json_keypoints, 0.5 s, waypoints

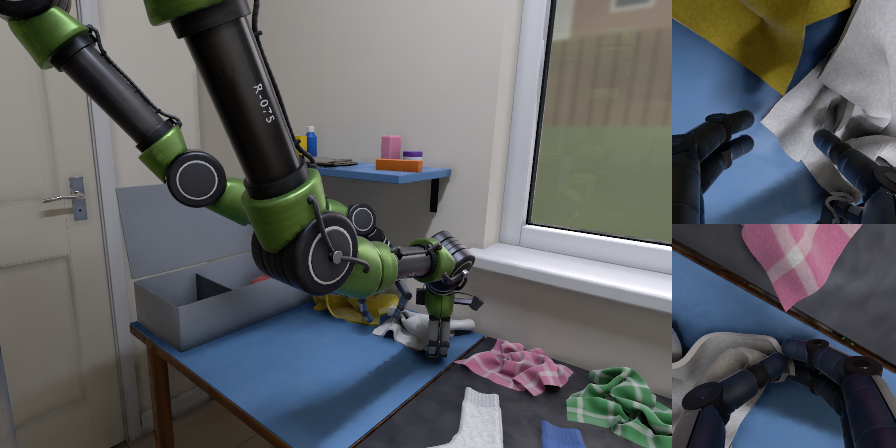R 618 -228 20, 0 0 -100, -84 -54 0, 0, tips 0 -6 141, 12 7 143, -12 8 144. L 637 -81 50, 0 0 -100, 74 -67 0, 50, tips 0 34 146, 12 -33 147, -12 -33 146. Base. Camera -126 -588 467, 74 64 -22, 65 -76 1
{"right": {"points": [618.1, -228.2, 140.2, 626.2, -223.0, 20.2, 609.4, -233.9, 20.2], "thumb": [0.0, -5.5, 140.8], "index": [11.5, 6.9, 143.5], "middle": [-11.5, 7.9, 143.7]}, "left": {"points": [636.7, -80.5, 170.4, 662.7, -104.3, 50.5, 611.0, -57.5, 50.3], "thumb": [0.0, 33.9, 145.5], "index": [11.5, -33.1, 147.0], "middle": [-11.5, -33.0, 146.4]}, "base": [0.0, 0.0, 0.000]}

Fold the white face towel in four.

{"right": {"points": [618.3, -228.1, 140.5, 626.3, -223.0, 20.4, 609.5, -233.9, 20.5], "thumb": [0.0, 14.1, 129.7], "index": [11.5, -11.8, 135.4], "middle": [-11.5, -9.6, 135.7]}, "left": {"points": [626.2, -74.3, 163.2, 649.3, -95.4, 43.4, 603.5, -54.1, 43.1], "thumb": [0.0, 30.9, 145.5], "index": [11.5, -29.0, 147.0], "middle": [-11.5, -30.0, 146.4]}, "base": [-0.3, 0.0, 0.000]}
